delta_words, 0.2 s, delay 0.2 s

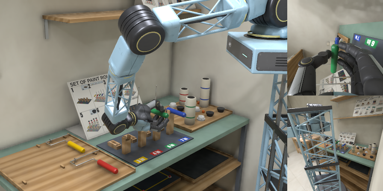R 86 581 1472, 70 17 70, -11 99 -12, 18, tips 0 -22 175, 30 17 177, 0 19 178, -30 19 177. Base. Camera 750, 0 32 95, 100 -1 0

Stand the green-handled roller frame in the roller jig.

R right 24 down 14 away 27 tipaway 5 tipright 4 close 15t500516494i500493498m500489496r500492497 B500500500
